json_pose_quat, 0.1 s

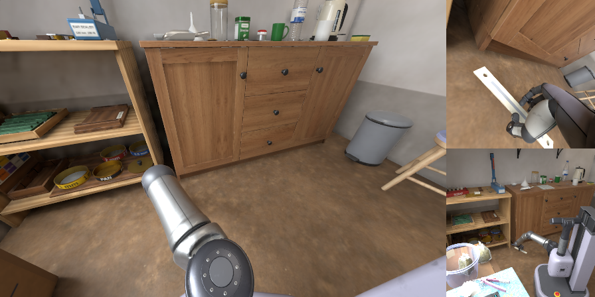R 342 -588 75, -1 -2 -100, -62 -78 2, 10, tips 15 23 91, 15 54 91, 5 38 52, -8 36 47. Base. Head -86 35. Camera 57 -89 795, 6 -81 -58, -100 -7 0
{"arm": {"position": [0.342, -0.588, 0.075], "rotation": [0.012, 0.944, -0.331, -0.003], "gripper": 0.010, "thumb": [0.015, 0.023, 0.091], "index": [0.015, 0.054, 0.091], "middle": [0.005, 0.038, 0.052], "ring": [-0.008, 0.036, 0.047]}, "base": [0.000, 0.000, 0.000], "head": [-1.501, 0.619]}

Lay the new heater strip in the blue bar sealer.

{"arm": {"position": [0.358, -0.576, 0.120], "rotation": [0.012, 0.939, -0.343, -0.003], "gripper": 0.000, "thumb": [0.015, 0.029, 0.088], "index": [0.016, 0.048, 0.089]}}
